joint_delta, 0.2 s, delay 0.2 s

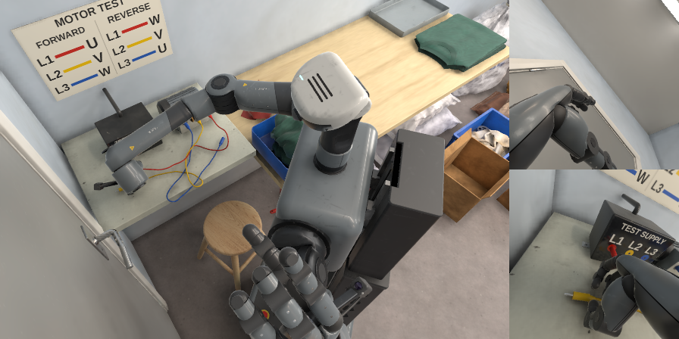R joints 79 21 -77 62 -135 89 -56, 651 -6 5, 19 10 -98, 49 -87 1, 8, tips 17 29 108, 25 64 109, 6 44 75, -13 40 66. L joints -31 39 117 140 -84 8 -117, 93 334 682, 72 -38 58, 36 -52 -78, 96, tips 17 13 122, 29 -106 123, 6 -107 125, -18 -107 121. Torso joints 656. Base. Camera 61 448 986, 18 -53 -83, -95 -31 -1

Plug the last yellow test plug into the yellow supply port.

R496496497494497493504499t500500500i500500500m500501499r500500500 L503502498499502503495500t500500500i500500500m500500500 B500500500
